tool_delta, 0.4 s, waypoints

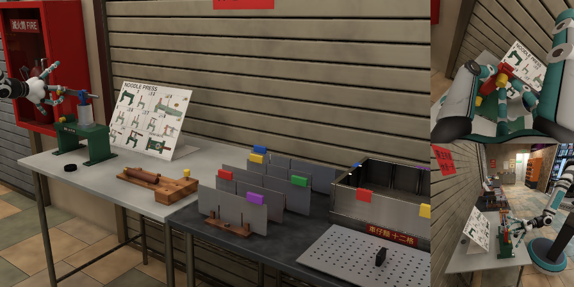R -654 346 1763, 56 24 79, 74 27 -61, 39, tips 0 -28 147, 110 -36 131, 16 22 146, -16 22 146, -111 -36 131. Base. Camera 615, -1 31 95, 100 2 0

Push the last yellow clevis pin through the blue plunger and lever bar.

R496529464500500500499t500501500i502499498m500500500r500500500l499499499 B500501500
